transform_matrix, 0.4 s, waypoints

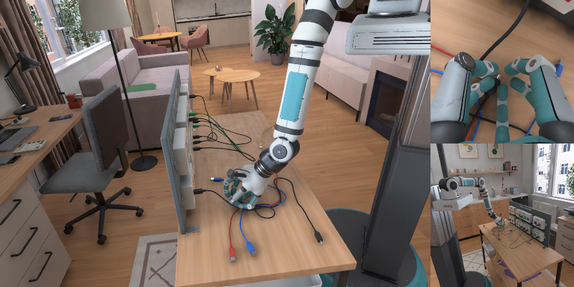R 416 497 830, 59 16 -79, 1 -98 -19, 26, tips 0 -22 143, 19 -6 142, 12 17 142, -11 16 142, -19 -7 142. Base. Camera 108 1088 1410, 45 -75 -48, -88 -47 -9
matrix: 0.804 0.010 0.595 0.416 -0.103 -0.982 0.155 0.497 0.586 -0.186 -0.789 0.830; gripper: 0.026; thumb: 0.000 -0.022 0.143; index: 0.019 -0.006 0.142; middle: 0.012 0.017 0.142; ring: -0.011 0.016 0.142; little: -0.019 -0.007 0.142
base: 0.000 0.000 0.000

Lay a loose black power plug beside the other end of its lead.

matrix: 0.804 0.011 0.595 0.412 -0.103 -0.982 0.156 0.497 0.586 -0.187 -0.789 0.824; gripper: 0.020; thumb: 0.000 -0.019 0.143; index: 0.015 -0.005 0.142; middle: 0.010 0.013 0.141; ring: -0.009 0.013 0.142; little: -0.017 -0.006 0.141
